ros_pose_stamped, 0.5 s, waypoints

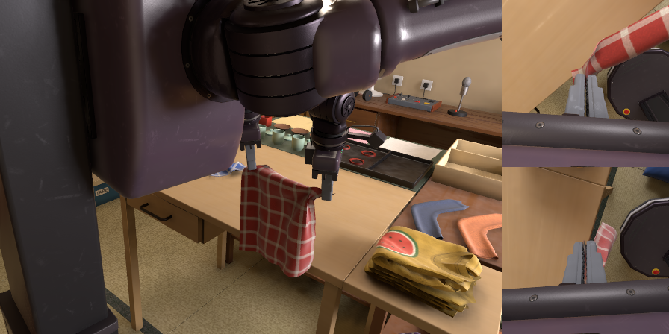R 397 -113 991, 23 3 -97, -86 -46 -22, 3. L 380 97 991, 24 3 -97, -61 -77 -17, 2. Base. Camera -213 -470 1332, 66 64 -39, 71 -70 6
right_pose: {position: {x: 0.3969, y: -0.1132, z: 0.9913}, orientation: {x: -0.848, y: 0.516, z: -0.093, w: 0.075}}
right_gripper: {position: 0.0029}
left_pose: {position: {x: 0.3802, y: 0.0967, z: 0.9913}, orientation: {x: -0.936, y: 0.331, z: -0.110, w: 0.054}}
left_gripper: {position: 0.0023}
base: {forward: 0.0000, left: 0.0000, turn_left: 0.000}

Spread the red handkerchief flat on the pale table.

right_pose: {position: {x: 0.3922, y: -0.1208, z: 0.9722}, orientation: {x: -0.818, y: 0.562, z: -0.087, w: 0.085}}
right_gripper: {position: 0.0051}
left_pose: {position: {x: 0.3693, y: 0.0948, z: 0.9723}, orientation: {x: -0.942, y: 0.313, z: -0.107, w: 0.055}}
left_gripper: {position: 0.0044}
base: {forward: 0.0001, left: 0.0003, turn_left: 0.000}
